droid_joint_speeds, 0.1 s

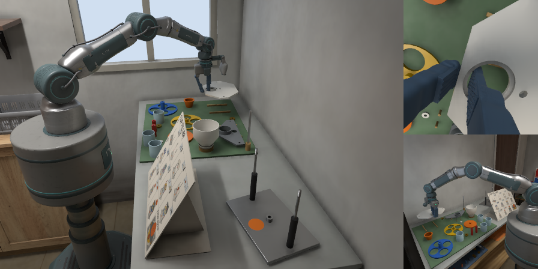R joints -34 63 53 -1 62 126, 652 414 145, 4 0 -100, 100 -2 4, 16. Torso joints 244. Base. Camera 412 -1104 733, 12 86 -49, 99 -14 -1

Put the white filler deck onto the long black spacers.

[0.30, -0.54, 0.72, 0.04, -0.18, -0.38, 1.00, 0.000, 0.000, 0.000, 0.00]
